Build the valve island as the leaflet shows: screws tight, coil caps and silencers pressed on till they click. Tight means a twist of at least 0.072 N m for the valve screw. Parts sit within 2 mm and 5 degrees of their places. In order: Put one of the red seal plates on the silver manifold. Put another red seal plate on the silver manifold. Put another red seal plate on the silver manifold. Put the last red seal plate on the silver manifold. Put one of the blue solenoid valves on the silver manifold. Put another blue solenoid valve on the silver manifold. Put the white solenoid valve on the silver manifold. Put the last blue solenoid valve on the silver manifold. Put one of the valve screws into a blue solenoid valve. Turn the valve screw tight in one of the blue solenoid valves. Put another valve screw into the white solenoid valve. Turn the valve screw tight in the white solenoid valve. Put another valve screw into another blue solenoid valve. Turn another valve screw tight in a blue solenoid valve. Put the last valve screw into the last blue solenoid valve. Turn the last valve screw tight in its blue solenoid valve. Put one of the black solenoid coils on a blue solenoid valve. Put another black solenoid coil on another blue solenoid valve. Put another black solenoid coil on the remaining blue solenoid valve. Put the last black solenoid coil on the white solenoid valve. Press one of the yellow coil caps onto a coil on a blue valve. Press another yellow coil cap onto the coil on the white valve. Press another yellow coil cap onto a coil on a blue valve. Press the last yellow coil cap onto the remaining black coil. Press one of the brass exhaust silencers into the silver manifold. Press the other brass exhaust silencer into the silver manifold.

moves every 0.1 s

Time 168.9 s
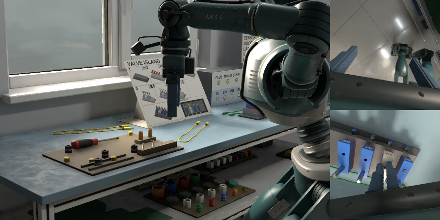C512 R612599786499600503467502406008e646541718 L507556519501600500508500600110e570506480

R499500501500530501500
R500501500500510500500
hold
hold
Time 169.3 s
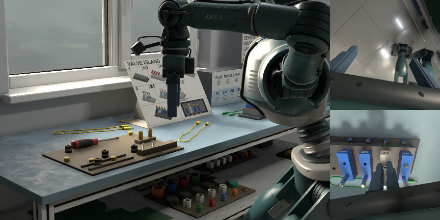C512 R612599786500600503451503413008e647540717 L507556519501600500508500600110e570506480

R500501500499476499510
R501501500498452498509e498502502
R500500499499444499500
R499500499500443500500
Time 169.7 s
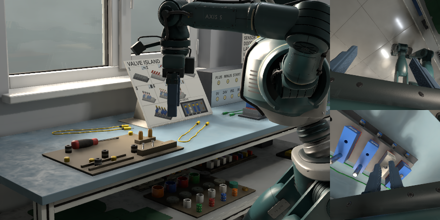C512 R612599786500600501517501402017e646540718 L507556519501600500508500600110e570506480

R500500500500443499500e500501500
R500500500500443499500
R500500500500444500500
R500500500500444500500e501501499
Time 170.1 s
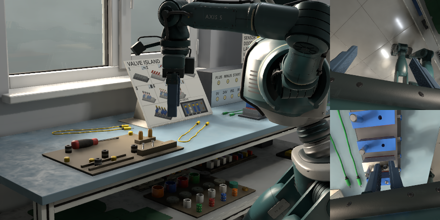C512 R612599786501600501587500450017e646540718 L507556519501600500508500600110e570507480

R500501500500443500500
R500501500500443500500e501502500
R500500499500443500500
R500500500500443500500e501501499
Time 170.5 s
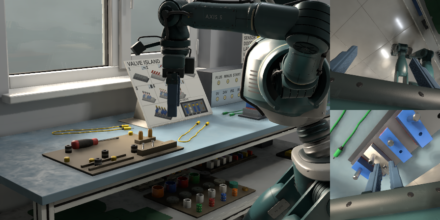C512 R612599786501600501594499535017e646540718 L507556519501600500508500600110e570506480

R500500500500443499500
R499500500500444500500e501501500
R499500500500443500500
R501501500500443500500e501501499
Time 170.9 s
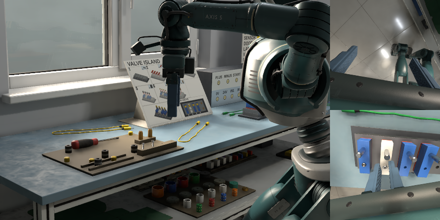C512 R612599786501600501533499594017e646540718 L507556519501600500508500600110e570506480

R500501500500443500500
R500500500500444500500e501501500
R500499500500443500500
R500500500500443500500e500500501
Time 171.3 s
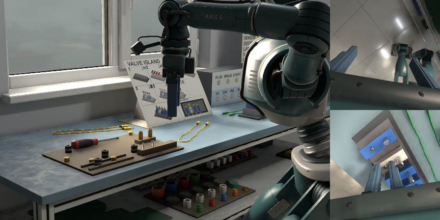C512 R612599785500600501459499591017e646541718 L506556519501600500508500600110e570506480

R500500500500443499500
R500500500500443499500e501501500
R500500500500443500500
R500500500500451500483
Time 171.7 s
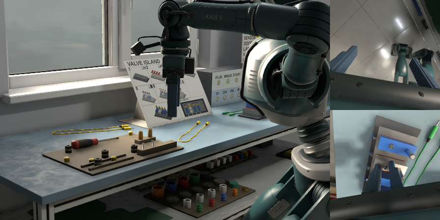C512 R612599786501600501404500527017e646541718 L507556519501600500508500600110e570506480

R500500500500492500500e501501500
R500500500500535500500
R500500500500554500500e501501500
R500500500500556500500
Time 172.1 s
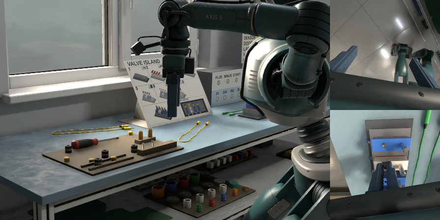C512 R612599786501600501422500563008e646541718 L506556519501600500508500600110e570506480

R500500500500556501500e501501500
R500500500500557501500
R500500500500557501500e501501500
R500500500500557500500
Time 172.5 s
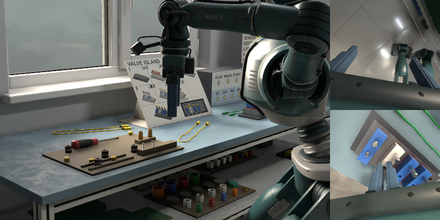C512 R612599786501600501498499600008e646541718 L507556519501600500508500600110e570506480

R500500500500557500500e501501500
R500500500500557500500
R500500500500557500500e501501500
R500500500500557500500
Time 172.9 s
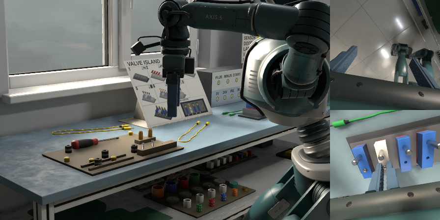C512 R612599786501600501576499566008e646541718 L507556519501600500508500600110e570507480

R500500500500556500500e501500499
R500500500500556500500
R500500500500557501500e501501499
R500500500500557500500
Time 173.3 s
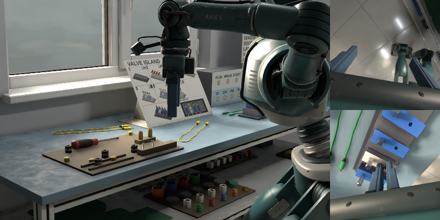C512 R612599786501600501599500485008e646541718 L507557519501600500508500600110e570507480

R500500500500557500500e501501500
R500500500500557500500
R500500500500557500500e501500499
R500500500500557500500
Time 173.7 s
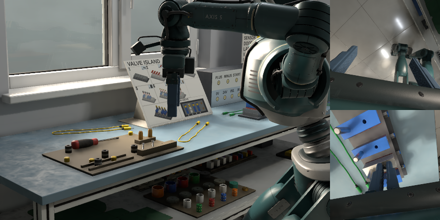C512 R612599786501600501551500414008e646540718 L507556519501600500508500600110e570506480

R500500500500557501500e501501499
R500500500500557501500
R500500500500557500500e500499500
R500500500500553500500
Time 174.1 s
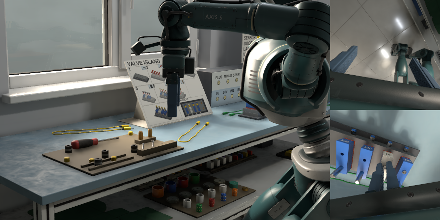C512 R612599786501600501478501403008e646540718 L507556519501600500508500600110e570507480

R500499500500532500500e500502501
R500499500500511500500
hold
hold
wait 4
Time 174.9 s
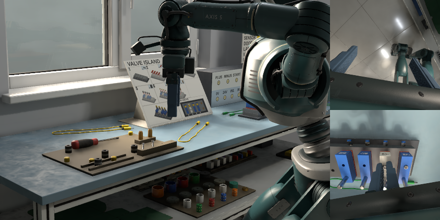C512 R612599786501600501451501413008e646541718 L507556519501600500508500600110e570506480

hold
R500499500500476500510
R500499500500451500509
R500499500500444500500e501502500
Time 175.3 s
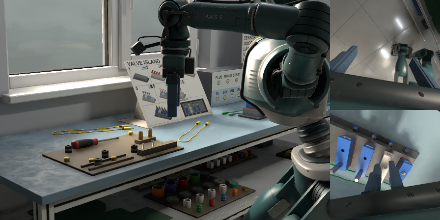C512 R612599786501600501496501400017e646540718 L507556519501600500508500600110e570506480

R500500500500444500500
R500500500500443500500
R500500500500443499500e500500500
R500500500500443499500
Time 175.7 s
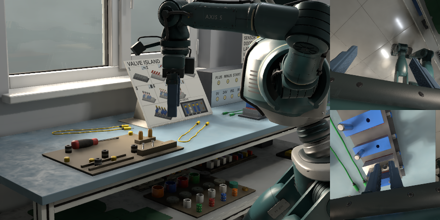C512 R612599786501600501574500432017e646540718 L507556519501600500508500600110e570506480

R500500500500443500500e501502499
R500500500500443500500
R500500500500444500500
R500500500500443500500e501501499
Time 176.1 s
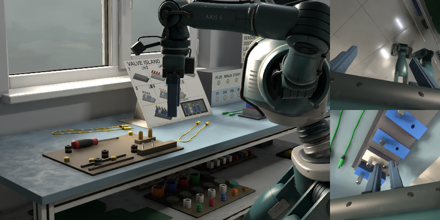C512 R612599786501600501600499502017e646540718 L507556519501600500508500600110e570507480

R500500500500443500500
R500500500500443500500e501501500
R500500500500443500500
R500500500500444500500e500501500
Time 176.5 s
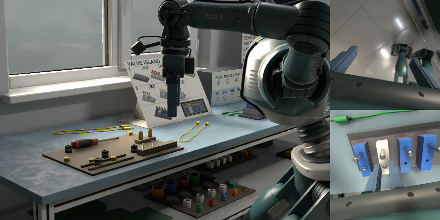C512 R612599786501600501553499585017e646540718 L507556519501600500508500600110e570506480

R500500500500444500500
R500500500500443500500e501501500
R500500500500443500500
R500501500500443500500e501501500
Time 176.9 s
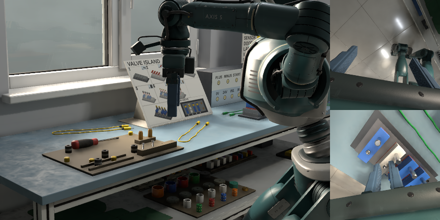C512 R612599786501600501469499595017e646540718 L507556519501600500508500600110e570506480

R500500500500443499500
R500500500500444499500e501501500
R500500500500443500500
R500500500500444500500
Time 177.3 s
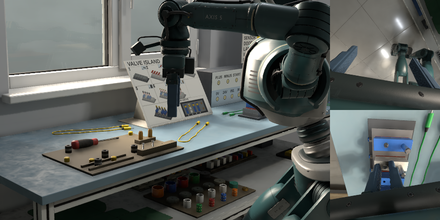C512 R612599785501600501412500548017e646541718 L507556519501600500508500600110e570507480

R500500500500451500483e501501500
R500500500500491500500
R500500500500534500500e501501500
R500500500500554500500
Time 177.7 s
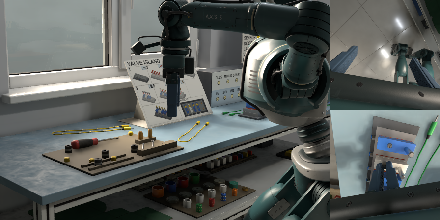C512 R612599786501600501410500544008e646541718 L506556519501600500508500600110e570506480

R500500500500558500500e500500501
R500500500500557500500
R500500500500557501500e501501500
R500500500500557501500
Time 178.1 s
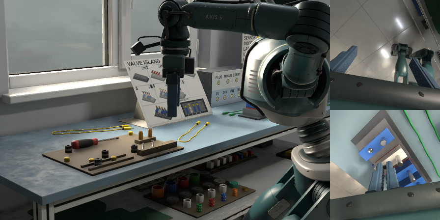C512 R612599786501600501477499597008e646541718 L507556519501600500508500600110e570506480

R500500500500557500500e501501499
R500499500500556500500
R500499500500556500500e501501499
R500499500500557500500
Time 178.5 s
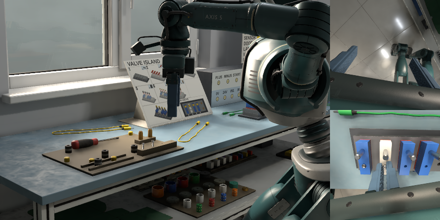C512 R612599786501600501559499580008e646541718 L507556519501600500508500600110e570507480

R500499500500557500500e501500499
R500499500500556500500
R500499500500557500500e501500499
R500499500501557500500
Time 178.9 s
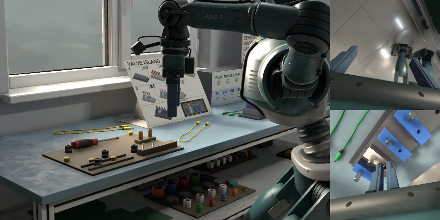C512 R612599786501600501600499506008e646541718 L506556519501600500508500600110e570506480

R500499500501557500500e501500499
R500499500500557501500
R500499500500557501500e500501501
R500499500500557500500
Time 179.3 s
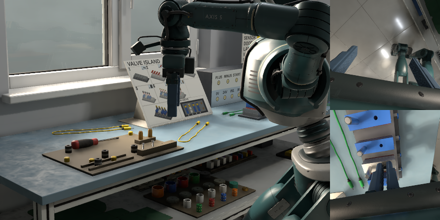C512 R612599786501600501576500435008e646541718 L507556519501600500508500600110e570507480

R500499500500556500500e500500500
R500499500500556500500
R500499500500557500500e500500500
R500499500500557500500
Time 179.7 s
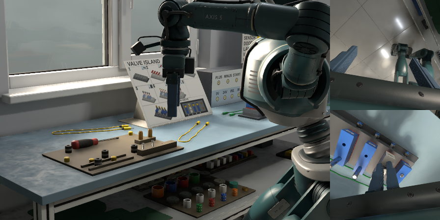C512 R612599786501600501488501401008e646540718 L507556519501600500508500600110e570507480

R500499500500553501500e501500499
R500499500500532500500
R500499500500511500500
hold
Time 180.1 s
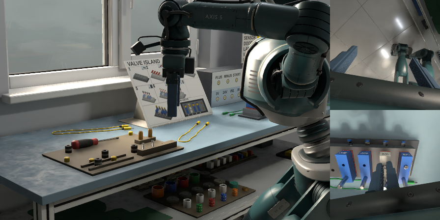C512 R612599786501600501451501413008e646540718 L507556519501600500508500600110e570506480

hold
R500499500500476500510
R500499500500452500500e501501499
R500499500500444500500
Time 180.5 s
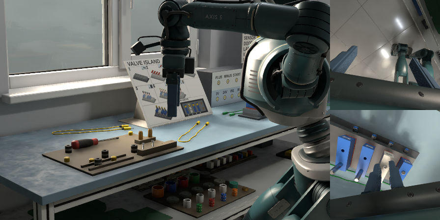C512 R612599786501600501495501400018e646540718 L507556519501600500508500600110e570506480

R500500500500443500500e501501499
R500501500500443500500
R500500500500443500500e501501499
R500500500501443499500
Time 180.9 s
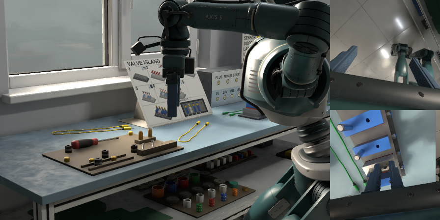C512 R612599786501600501566500425018e646540718 L507556519501600500508500600110e570506480

R500500500501443500500e501500499
R500500500500443500500
R500500500500443499500e500502501
R500500500500444499500
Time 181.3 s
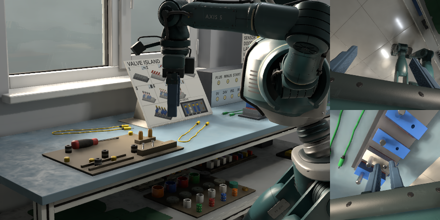C512 R612599786501600502599499513018e646540718 L506556519501600500508500600110e570506480

R500500500500443500500e501501499
R500500500500443500500
R500500500500444500500e500501501
R500500500500444499500
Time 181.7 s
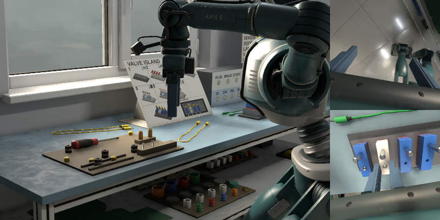C512 R612599786501600501553498585018e646541718 L507556519501600500508500600110e570506480

R500500500500443500500e500501501
R500500500500443500500
R500500500500444500500e501501500
R500500500500443499500
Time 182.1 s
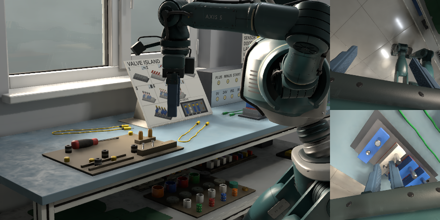C512 R612599785501600501469499595018e646541718 L507556519501600500508500600110e570506480

R500500500500443499500e501501500
R500500500500444500500
R500500500500443500500e501501500
R500500500500443499500
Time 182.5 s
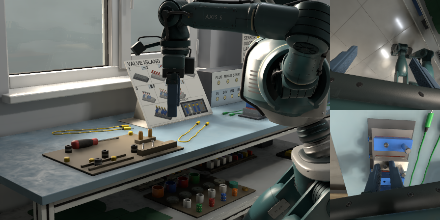C512 R612599785501600502407500538018e646541718 L507556519501600500508500600110e570506480

R500500500500451500482
R500500500500491500500e500501501
R501500500500535500500
R500500500500554500500e500501501
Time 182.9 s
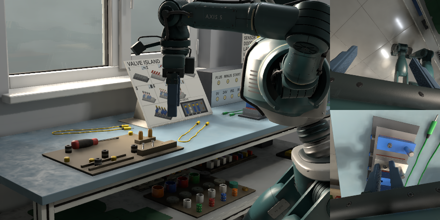C512 R612599786501600502411500545013e646540718 L507556519501600500508500600110e570506480

R500500500500557500500
R500500500500556501500e501501500
R500500500500557501500
R500500500500557500500e500501501
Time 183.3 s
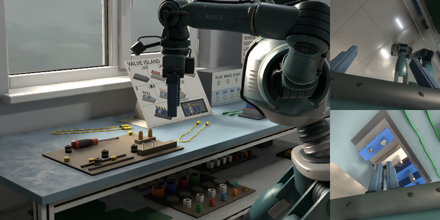C512 R612599786501600501476499597008e646540718 L507556519501600500508500600110e570506480

R500500500500557500500
R500500500500557501500e501501500
R500500500500557501500
R500500500500557500500e501501500
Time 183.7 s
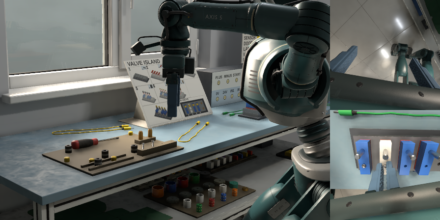C512 R612599786500600501550499587008e646540718 L507556519501600500508500600110e570506480

R500500500500557500500
R500500500500557500500e500500500
R500500500500557500500
R500499500500556500500e501501500
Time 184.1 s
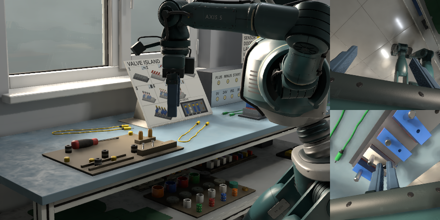C512 R612599786501600501599499517008e646540718 L507556519501600500508500600110e570507480

R500499500500556500500
R500499500500557501500
R500499500500557501500e501501500
R500499500500557500500
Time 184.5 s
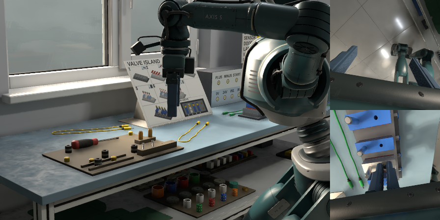C512 R612599786501600501569500427008e646540718 L506556519501600500508500600110e570506480

R500499500500557500500e501501499
R500499500500557500500
R500499500500557500500e500500500
R500499500500556500500
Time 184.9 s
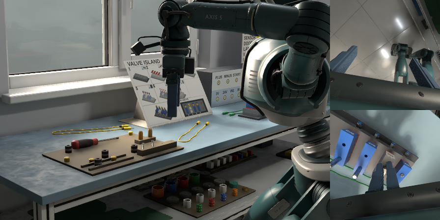C512 R612599786501600501488501401008e646540718 L507556519501600500508500600110e570507480

R500499500500552500500e501501499
R500499500500532500500
R500499500500512500500
hold
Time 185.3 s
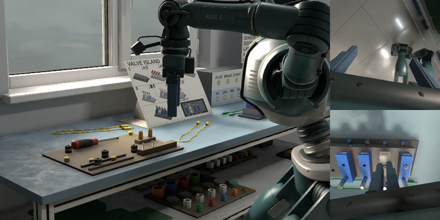C512 R612599786501600501450501413008e646541718 L506556519501600500508500600110e570506480

hold
R500499500500475500510
R500499500500451500509
R500500500500444500500e501501499
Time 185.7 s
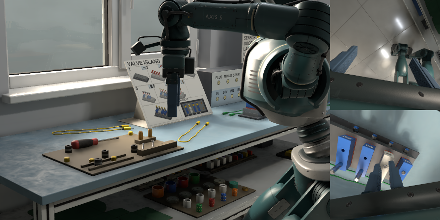C512 R612599786501600501496501400017e646540718 L507556519501600500508500600110e570506480

R500501500500444500500
R500500500500443500500e501502499
R500500499500443500500
R500500500500443500500e500501501
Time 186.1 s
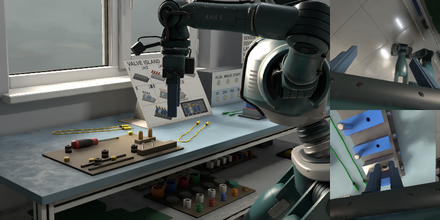C512 R612599785501600501574500433017e646540718 L507556519501600500508500600110e570507480

R500500500500444499500
R500500500500444500500e501501500
R500500500500443500500
R500500500501443500500e502501499
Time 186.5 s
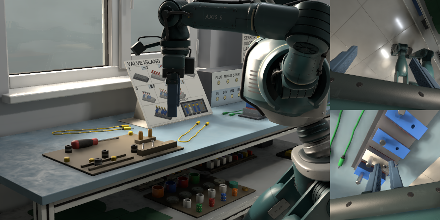C512 R612599786501600501599499514017e646540718 L507556519501600500508500600110e570506480

R500500500500444500500
R500500500500443500500e501501500
R500500500500443500500
R500500500500443499500e501501500
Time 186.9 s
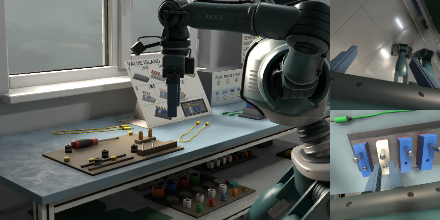C512 R612599785501600501554499584017e646540718 L507556519501600500508500600110e570506480

R500500500500443499500
R500500500500443500500
R500500500500443500500e501501500
R500500500500443500500
